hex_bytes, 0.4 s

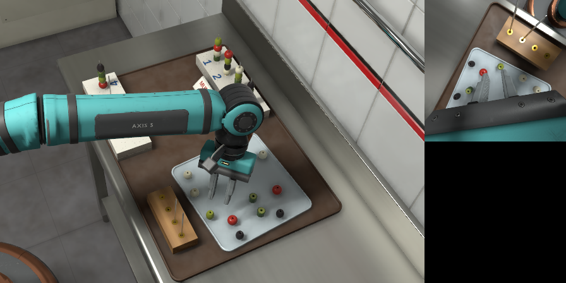R 72 1041 655, -11 95 -29, -94 -1 33, 25. Camera 1132, 4 79 61, 100 -5 0

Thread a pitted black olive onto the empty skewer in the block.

8E55DC9AA89786565EC4B
